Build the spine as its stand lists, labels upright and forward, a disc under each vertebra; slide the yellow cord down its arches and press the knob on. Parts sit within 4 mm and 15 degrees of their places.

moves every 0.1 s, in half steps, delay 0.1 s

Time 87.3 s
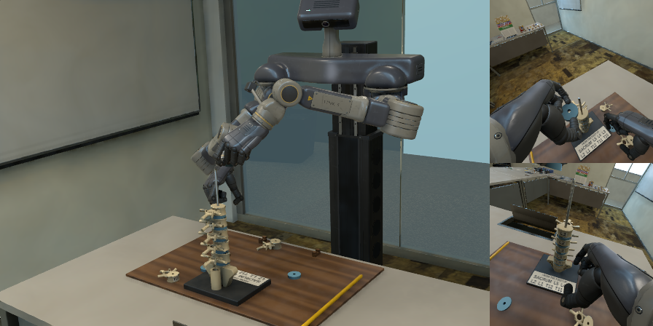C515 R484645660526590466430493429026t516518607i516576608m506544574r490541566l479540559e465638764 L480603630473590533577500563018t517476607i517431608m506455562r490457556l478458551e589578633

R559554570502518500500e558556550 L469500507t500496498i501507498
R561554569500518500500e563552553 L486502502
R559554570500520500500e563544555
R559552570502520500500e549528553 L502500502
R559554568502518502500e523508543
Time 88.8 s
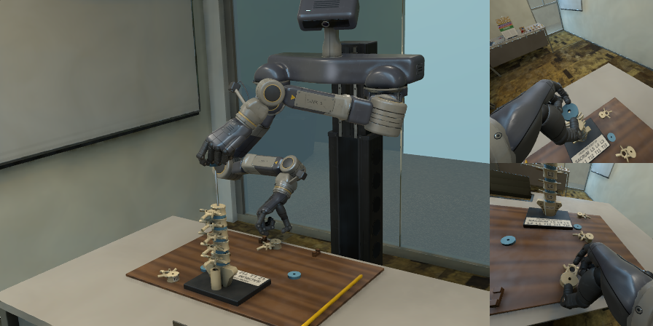C515 R513681695513590459409494459026t516518607i516576608m506544574r490540566l479539560e477648782 L474603631473591532577500564018t517476607i517431608m506455562r490457556l478458551e585578633

hold
hold
hold
R502500500
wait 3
R500502502500504500500 L498504502
R500504502500506502500 L496510503
R500506500500508502500 L499510504
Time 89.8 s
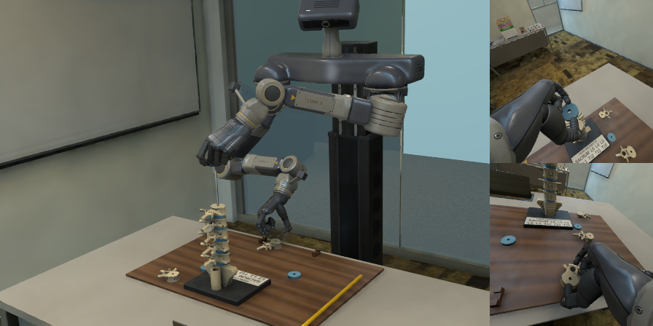C515 R513682695512591459408494461026t516518607i516576608m506544574r490540566l479539560e479649782 L474604631473591532577500564018t517476607i517431608m506455562r490457556l478458551e584579633

R502508502500510500500 L500508502
R502512502500510500500 L502510502
R502514502498510500500e506504489 L502510502
R500518502500508500500e498500486 L502514502
R500520502500506500500e494498489 L502522502
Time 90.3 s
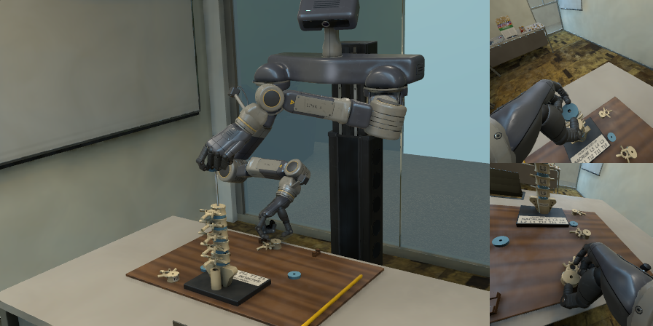C515 R514684695508590458405494469026t516518607i516576608m506544574r490540566l479539560e481650780 L473607631473591532577500564018t517476607i517431608m506455562r490457556l478458551e585580633

R500518502e495498493 L500536502
R500512502t501504500i501496500 L500550502
R500506500t501505500i501495500 L502564502
L502570502e506534499
R502502502i500495500 L502562502
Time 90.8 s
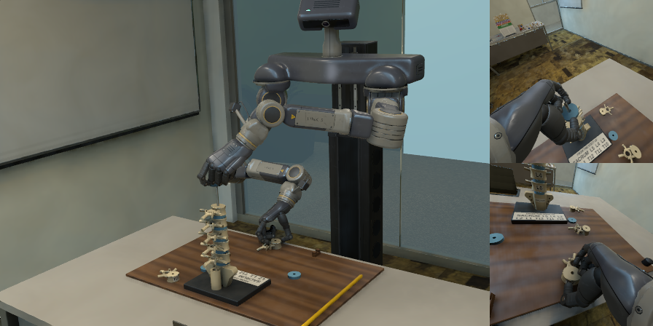C515 R513688695507590458404494471023t516521607i517573607m506544574r490540566l479539560e480650779 L473619631473591532577500564018t517476607i517431608m506455562r490457556l478458551e586587633

Ri500495500 L502548502t500497499i501505498
L500532502t500499499i500502499
Rt500503500i500496501 L500518502t500501500i500499500
Rt500500499i500500501 L500508502t500502500i500498500
R502500502t500504498i500496499m500500499r500500499l500501499 Lt500504500i500496500
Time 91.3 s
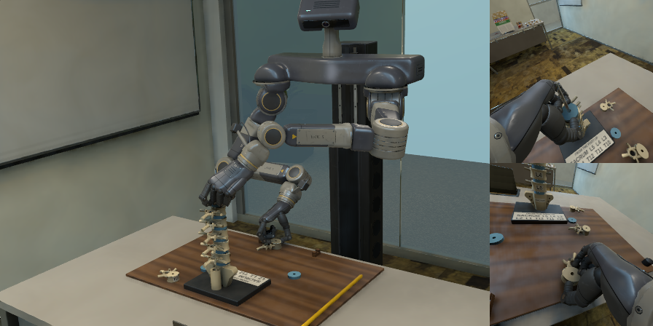C515 R513688695507590458404494471018t517523607i517568607m506544574r490540566l479539560e480650779 L473631631473591532577500564018t517477607i517431608m506455562r490457556l478458551e587593633

R502488500t501509497i501492497m500500497r500500497l501500497 Lt499505500i500495500
R502472498t501512496i502489495 L502498502t499506500i499492499m500501505r500502504l501502503
R497454494500498500500t501510497i502491496m500500497r500500497l501501497 L504488501t499504500i499495499m500502507r500501503l500501503
R495440491500496500500t501507498i501493498m500500497r500500497l501500497 L506478497m500501508r500502507l500501504
R489424481500492500500t501506498i501494498m500500497 L514470488m500501507r500500504
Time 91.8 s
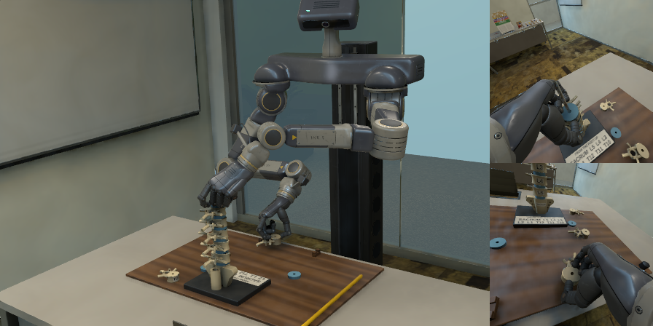C515 R513681694507591458405494470016t517524607i518567607m506544571r491540562l479539556e482651778 L474630631473591532577500564029t516484607i517423607m506456568r490458559l478459554e587592633

R484414472500490500500i501493498m500500497r500500497l500500498 L523468478m500500505r500500504l501502504
R483418468498490500500t500508497i501492497m500500497r499500497l500500498 L537484476r500500502e532492495
R485426470498490500500t500509496i501491496m500500497l500500498e561526486 L547502476500498500500r500500502l501501503
R485432472500490500500t500511496i502489496m500500497r500501498l500501498e567528477 L552512484r500500502
R482438474500492502500t500512495i502488495m500500497r500501498e523510454 L551524500r500500502
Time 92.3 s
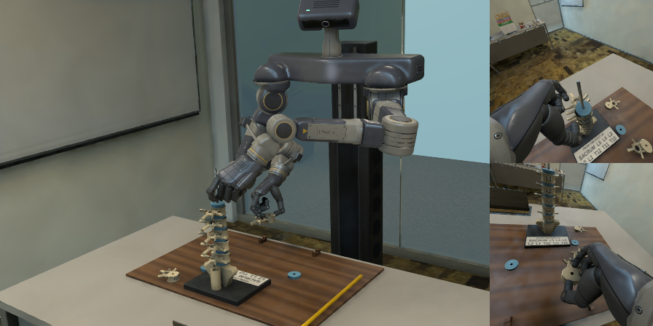C515 R508660686512591459408495461016t517525607i517567608m506544566r490540558l479539553e494657774 L482627625472591532576500565029t516484607i516423607m506457574r490459564l478461558e596591632

R482440474498492502500t500513495i502487494m500501498l500501499e463484433 L547532513
R480436473498492500500m500501498r500501499l500501499e440468424 L546538519500498500500r500501501
R477424467498492500500e438456415 L553550528
R476410461498490500500t501511495i502489495r500501499l500501499e441444406 L562562535500498500500
R475406455498488500500t500507497i501493497r499501499e447436409 L562568537500496500500
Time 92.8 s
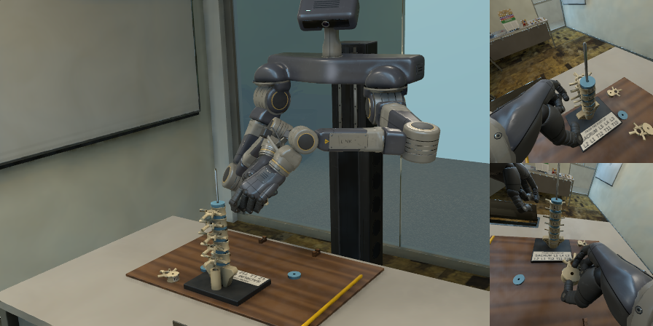C515 R504644679514591460411494455016t517525607i517567608m506545563r490541557l478541552e484651757 L495636628472591532576501565029t516484607i516423607m506457574r490460566l479461559e608597632

R472406452498488500500t500505497i501494497e455432420 L560572535
R470410448500488500500r499501499e463432433 L556576534502498498500
R467416444500488500500t500507497i501492497e469432442 L554578532
R462422439498488500500t500508497i502491497r500501500e473436454 L551580528500498500500
R460426435498488500500t500509497i502490496 L549580527
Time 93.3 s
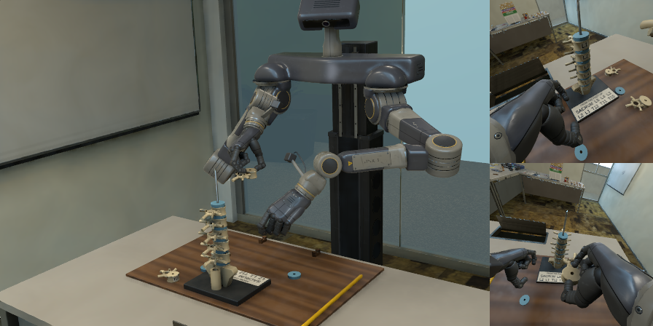C515 R495617663519591463418494443016t517525607i517567608m506545563r490543556l478542551e471629734 L512659638471591531574500568029t516484607i516423607m506457574r490460566l479461559e627611641

R457432432498488500500t500511496i502489495 L542578526500498500500
R456440428498486500500t501512495i502487494 L536576525500496498500
R451454423498488500500t501513495 L527568518
R451468423498490500500 L518556511e511524521
R457484430498490500500 L511540506500500500500e504514512
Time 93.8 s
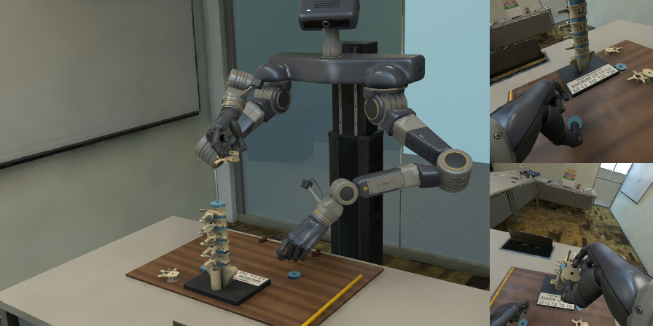C515 R483601642524591465425494434016t517525607i518567608m506545563r490543556l478542551e468614724 L522679643471591531572500569029t516484607i516423607m506457574r490460566l479461559e635623650

R463496443498492500500 L505526503e499510506
R473504460498496500500 L502512502e498504500
R482506474 Le498500498
R490506487t500511496i502489495
Rt500507497i501492497
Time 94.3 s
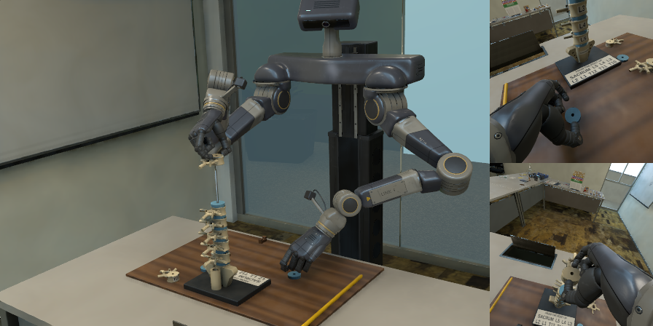C515 R476600630526590466429494430016t517525607i518567608m506545563r490543556l478542551e468610722 L523685644471591531572500569029t516484607i516423607m506457574r490460566l479461559e635625651

Rt500505497i501494497
hold
hold
Rt500505498
R499498506
hold
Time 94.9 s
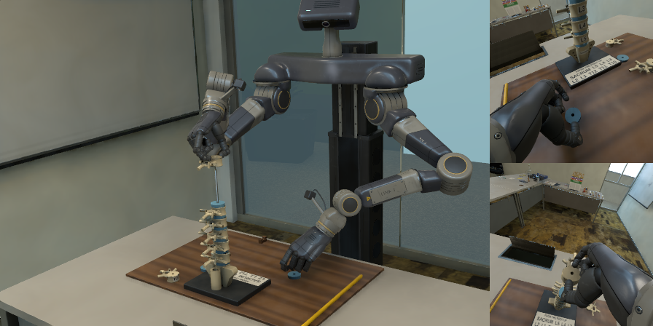C515 R475600629526590466429494430016t517525607i518567607m506545563r490543556l478542551e468610722 L523684644471591531572500569029t516484607i516423607m506457574r490460566l479461559e635625651

R499498504500498500500
hold
R501498504500500500500
hold
R500502502 L501504504
R498508502500502500500 L498514502
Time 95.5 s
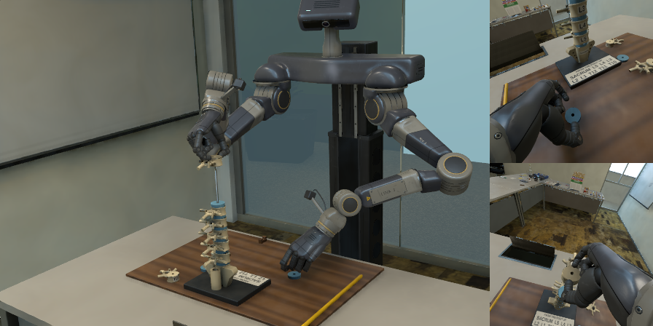C515 R475600630526590466429494429016t517525607i518567607m506545563r490543556l478542551e468610722 L523684644471591531572500569029t516484607i516423607m506457574r490460566l479461559e635624651

R499512504 L498522502
R501512504 L500524502
R500510502 L500522502
R500510502 L500518502
R501516504 L500510502t500495499i500505500
